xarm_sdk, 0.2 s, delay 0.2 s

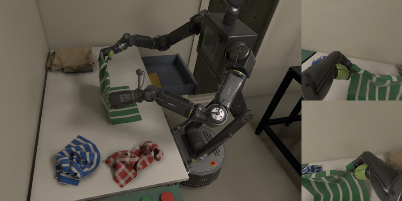R 667 -119 1011, 34 71 -61, 94 -29 19, 0, tips 14 46 124, 22 51 126, 4 50 126, -13 47 122, -28 49 110. L 669 166 1013, 39 -68 -62, -91 -36 -19, 0, tips 14 -42 124, 22 -48 125, 5 -48 125, -13 -47 122, -28 -49 109. Base. Camera 725 1022 1759, -22 -71 -66, -97 24 6
right.set_servo_cartesian([667.3, -119.3, 1011.0, 163.0, -50.1, 86.2])
right.set_gripper_position(0)
right.move_thumb(13.8, 45.6, 124.0)
right.move_index(22.4, 50.9, 125.9)
right.move_middle(3.5, 50.1, 126.1)
right.move_ring(-12.5, 47.2, 121.6)
right.move_little(-27.9, 49.0, 109.6)
left.set_servo_cartesian([668.5, 166.0, 1013.1, -162.9, -49.6, -81.8])
left.set_gripper_position(0)
left.move_thumb(14.0, -41.6, 124.5)
left.move_index(21.9, -48.4, 125.1)
left.move_middle(4.9, -47.9, 125.2)
left.move_ring(-12.7, -47.0, 121.8)
left.move_little(-27.6, -48.8, 109.2)
base.move(0.0, 0.0, 0.0)

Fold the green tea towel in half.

right.set_servo_cartesian([709.9, -117.8, 982.8, 166.2, -49.7, 83.5])
right.set_gripper_position(4)
right.move_thumb(21.7, 88.7, 96.0)
right.move_index(17.3, 22.8, 111.2)
right.move_middle(5.1, 36.3, 118.0)
right.move_ring(-12.4, 47.7, 121.9)
left.set_servo_cartesian([711.6, 167.8, 985.1, -166.0, -49.2, -79.3])
left.move_thumb(21.8, -86.9, 95.0)
left.move_index(17.7, -22.7, 110.8)
left.move_middle(5.0, -34.7, 117.5)
left.move_little(-27.1, -49.7, 108.8)
base.move(0.0, 0.1, 0.0)
